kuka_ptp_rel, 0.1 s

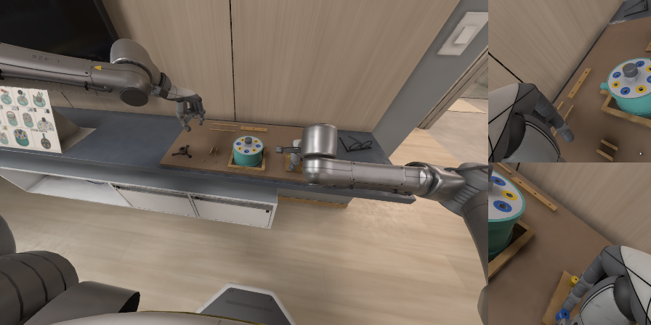R joints 63 49 -69 132 37 -95 93, 576 -101 39, 2 0 -100, 100 -3 2, 2, tips 16 37 134, 17 63 135, 7 47 75, -11 44 67. L joints 112 86 -110 127 83 -39 38, 596 260 169, 0 0 -100, -85 52 0, 19, tips 14 -26 134, 16 -75 135, 7 -47 80, -11 -43 72. Torso joints 540. Base. Head 9 45. Camera 135 13 481, 69 11 -71, 15 -99 0

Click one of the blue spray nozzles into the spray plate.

R: PTP_REL {A1 0.28, A2 0.04, A3 0.30, A4 0.07, A5 0.46, A6 -0.20, A7 -0.06}
R: GRIP(0.0)
R: SET_thumb({thumb_x 0.3, thumb_y -1.6, thumb_z 0.5})
R: SET_index({index_x -0.3, index_y 1.7, index_z 1.0})
R: SET_middle({middle_x 0.0, middle_y 0.1, middle_z -1.1})
R: SET_ring({ring_x 0.0, ring_y 0.0, ring_z -1.7})
L: GRIP(18.8)
